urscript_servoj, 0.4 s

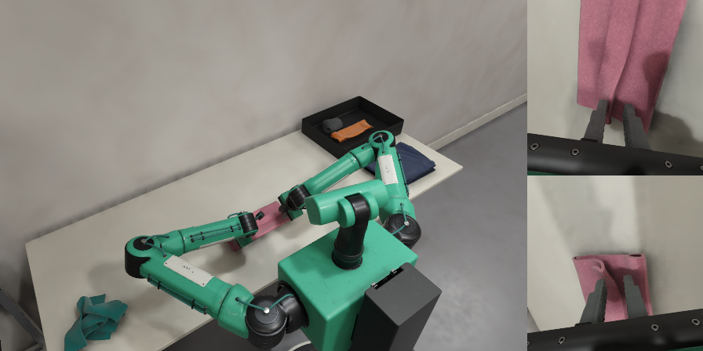R joints 101 41 -114 126 -126 71 5, 548 -152 891, 52 0 -86, -86 0 -52, 23. L joints 97 31 -109 123 54 -77 10, 549 88 889, 52 1 -85, -85 0 -52, 22. Torso joints 574. Base. Camera -335 492 2039, 64 -40 -65, -55 -83 -3
servoj([1.7687, 0.7163, -1.9877, 2.2021, -2.1938, 1.2404, 0.0813]) # right
rq_move(202) # right
servoj([1.7006, 0.5473, -1.9075, 2.1397, 0.9464, -1.3402, 0.1673]) # left
rq_move(204) # left
set_torso([0.574])
set_base([0.000, 0.000, 0.0000])

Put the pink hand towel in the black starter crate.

servoj([1.7872, 0.7193, -1.9655, 2.1914, -2.0131, 1.2472, 0.0049]) # right
servoj([1.7071, 0.5581, -1.8735, 2.1296, 1.1118, -1.3350, 0.1003]) # left
rq_move(203) # left
set_base([0.000, 0.000, -0.0006])
